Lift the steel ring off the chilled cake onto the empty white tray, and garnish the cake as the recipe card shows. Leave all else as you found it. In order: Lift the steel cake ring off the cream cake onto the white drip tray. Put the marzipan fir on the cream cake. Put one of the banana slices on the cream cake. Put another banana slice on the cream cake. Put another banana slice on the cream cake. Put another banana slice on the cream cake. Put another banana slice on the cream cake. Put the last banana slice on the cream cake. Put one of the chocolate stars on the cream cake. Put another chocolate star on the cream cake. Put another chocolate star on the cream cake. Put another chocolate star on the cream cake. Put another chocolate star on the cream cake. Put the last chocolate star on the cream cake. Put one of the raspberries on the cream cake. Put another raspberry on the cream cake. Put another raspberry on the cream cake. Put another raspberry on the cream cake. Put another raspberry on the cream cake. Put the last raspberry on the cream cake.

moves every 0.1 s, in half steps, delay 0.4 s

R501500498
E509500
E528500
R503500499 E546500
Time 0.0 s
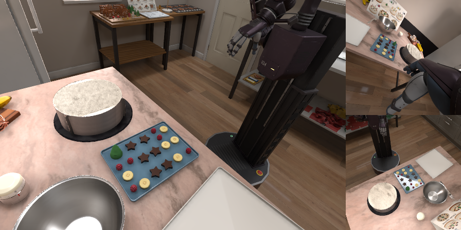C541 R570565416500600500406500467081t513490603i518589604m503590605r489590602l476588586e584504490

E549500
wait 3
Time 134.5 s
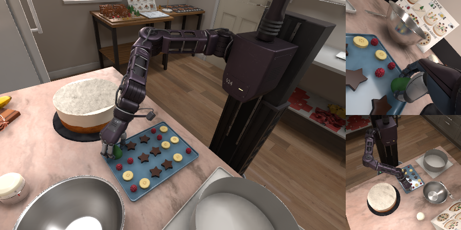C541 R464629342498600497446496416030t513518604i520560605m505561605r492534556l482533551e483569429

Rt500507499i500497500m500497500l501500498
Ri499497500m500497500r500500498l501500498
Rr500500498l500500498
Rm500497499r500500498
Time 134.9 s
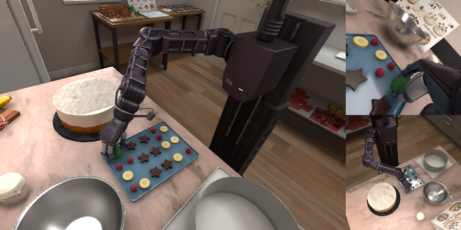C541 R464628342498600497446496416027t513519604i520558605m505560605r492534555l482533549e483569429

hold
R503492500i500497499r500501498l500501499
R503476500
R500442503500504500500
R493404510500508500500e500446514
R485380524500510500500e502430527
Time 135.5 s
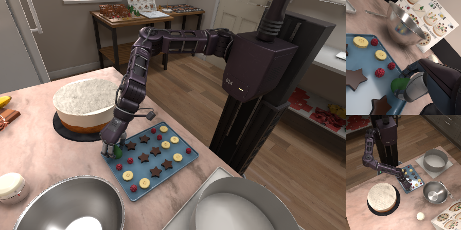C541 R464628342498600497446496416026t513520604i519558606m505559605r492534551l482533547e483569429

R472376540500512500500
R460392559501514499500t501505499i500497499m500496499l500501499
R447410574501520499500
R438436590500524500500
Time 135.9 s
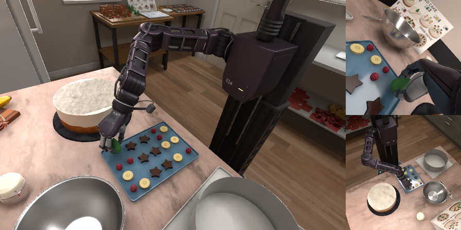C541 R463618343498600497444496417025t512521604i520557605m505559605r492535550l482534546e482563430

R432464599500528500500e502486572
R428486606500532500500e502494569
R427496607500534500500e504502565
R427498607501534501500e507506562
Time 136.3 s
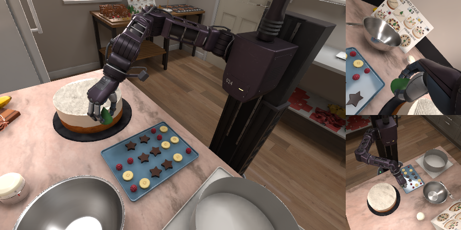C541 R455597354498600498436497424024t513520604i520556605m505558605r492535550l482534545e483552440

R424498607501532501500e506508554
R442498586501526501500e505506538
R471500544
hold
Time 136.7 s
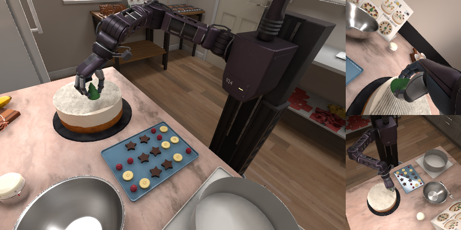C541 R440592374498600497421497439024t513520604i520556605m505558605r492535550l482535545e483551454

hold
hold
hold
hold
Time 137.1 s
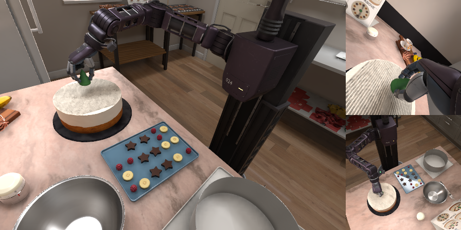C541 R428592391497600498412497453024t513520604i520556605m505558605r492535550l482535545e484552462

R504496499
hold
hold
hold
R509524503
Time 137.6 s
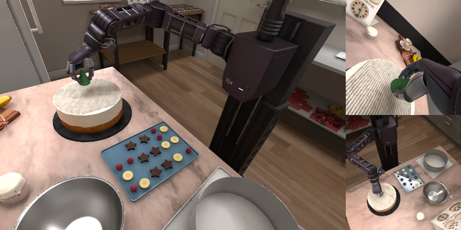C541 R428592391497600499412497453024t513520604i520556605m505558605r492535550l482535545e484552462

R511548505
R509556506
R504544501
R504530499
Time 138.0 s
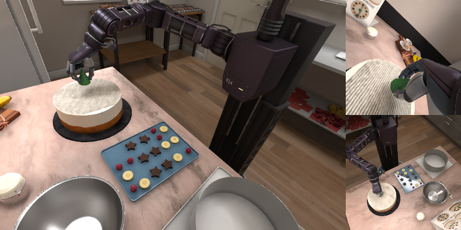C541 R428592391497600499412497453024t513520604i520556605m505558605r492535550l482535545e484552461

R504520499t500505499i500499500m500498499
Rt500502500m500499500
Rt500499500i500501500m500501500
Rt500497500i500503500m500503500
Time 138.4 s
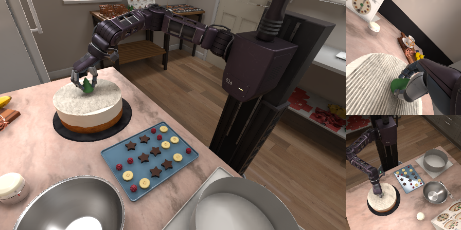C541 R429602392497600499412497453024t513520604i520556605m505558605r492535550l482535545e484556463

Rt500495500i500505500m500505500
Rt500492500i500509500m500508500r500500502l500499502
Rl500499503
Ri500505500
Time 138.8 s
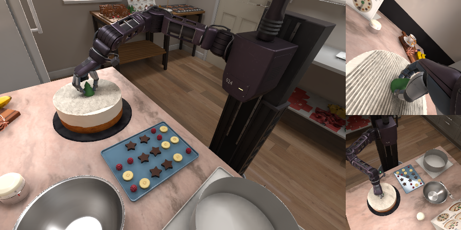C541 R429604392497600499412497453025t513520605i520557605m505559605r492535550l482535545e483557463

Rr500500502
Rl500500501
Rr500500502l500500501
Rl500500501
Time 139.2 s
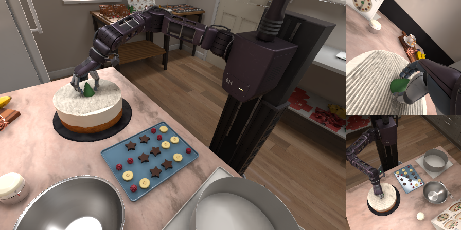C541 R429604392497600499412497453038t513514605i520564605m505565605r492535551l482534546e483557463

Rr500500502
Rr500499502l501499502
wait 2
R503492500
R503482500
R503460500
R501440499e504472496
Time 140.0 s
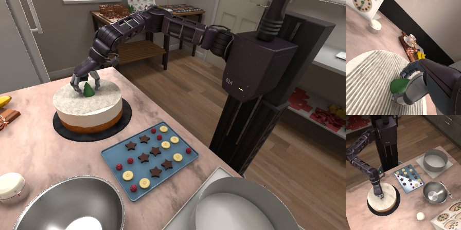C541 R429604392497600499412497453044t513511604i520567605m505568605r492534556l482533550e483557463

R501428499e506466494
R504430499
R503452500
hold
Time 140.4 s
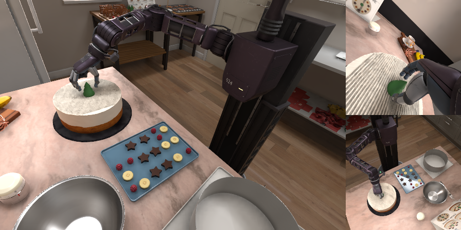C541 R429599392497600498412497453044t513511604i520567605m505568605r492534556l482533550e484556463

R503496500
hold
hold
Rt500499500i499502500m500499500
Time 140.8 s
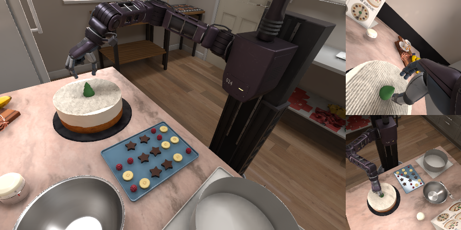C541 R429588392497600499412497453044t513511604i520567605m505568605r492534556l482533550e485551462

Rt500495501i498507502m499492498
Rt500487501i496514501m499476483
Rt500482499i495517499m500471466
Rt500485498i495514497m500482467
Rt500491498m501493479
Rm500499490
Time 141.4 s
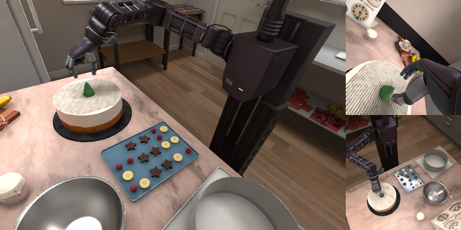C541 R429588392497600499412497453046t513509605i519570606m505565605r492534556l482533550e485550463

Rm500499495
Rm500500497
R527498484500496500500
R567498459500486500500m500500499
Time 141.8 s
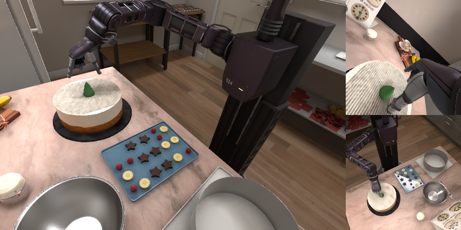C541 R429588392497600499412497453060t513491604i514589604m505537568r492534556l482533550e485550463

R601498439500476500500
R615498433500474500500e501486490
R616500432500474500500i499499500e501482482
R615504433499474499500e500484475
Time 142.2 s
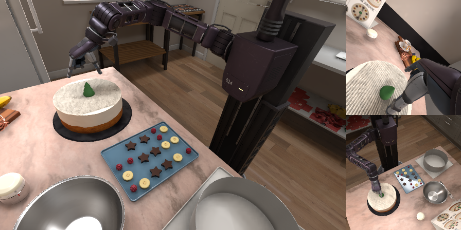C541 R431588391497600499412497452061t513490603i513589604m505537563r492534556l482533550e485550463

R614512432499472499500t500503501i500497501
R612524433500474500500t500508502i500495501m500500498r500500498l500500498
R609538433500474500500t500504501i500497500m501500500r499500500l500500499
R607550436500476500500t500503501
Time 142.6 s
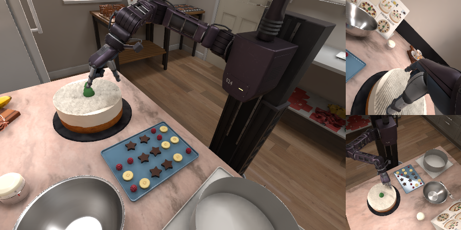C541 R451588379497600498421496439060t513490603i513588604m505537563r492534556l482533550e485548461

R602558440500476497500t500504501i500499500m500500499r500500499e493514438
R600564441500476497500t500504500i500502499m499500500r500500501l500500501e496516432
R598566442500476500500t500509499i500496498r500500501
R598568442500478500500t500508499i500497498m500500501r500500501
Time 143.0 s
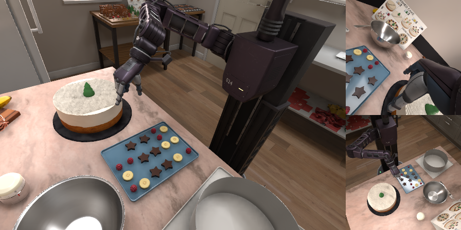C541 R474592365497600497434496425050t513495605i513580606m505537562r492534555l482533549e484547452

R598566442500478500500t500508499
R598568442500478500500t500504500i500493499
R579554454500482500500t500504500i500496500m500500499r500500499l501500499
R541526475499490499500i500496500m500500501r500500499l501500500
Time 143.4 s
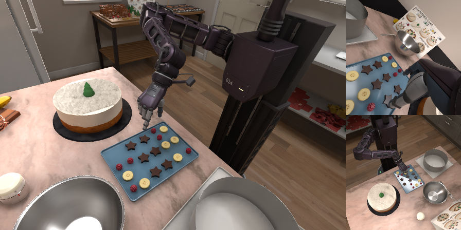C541 R493605354498600497447497415043t513501605i513576607m505537562r491534556l482533550e483551438

R514506494t500503500i500498500m500500501r501500500
Rt500501500i500497500m500500501r500500501
Rt500505500i500493500m500500497r500500498l500500498
R501500499t500502500i500498500m500500499r499500500l500501500
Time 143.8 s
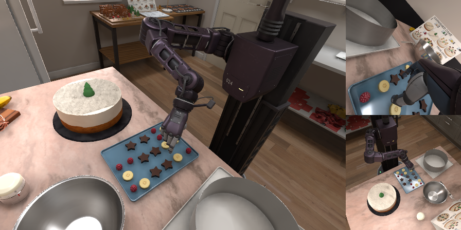C541 R512618343498600497459497409032t513508605i513569605m505537562r491534556l482533550e485559422

Ri500501500
R501500499r500500501l500500501
R501500499m500500501
hold
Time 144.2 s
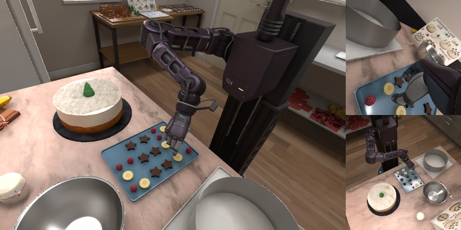C541 R513619342499600496461496408027t513511605i513565605m505537562r492534555l482533550e485560421

R501500499
hold
hold
R508520500500500503500e501504493
R514542500
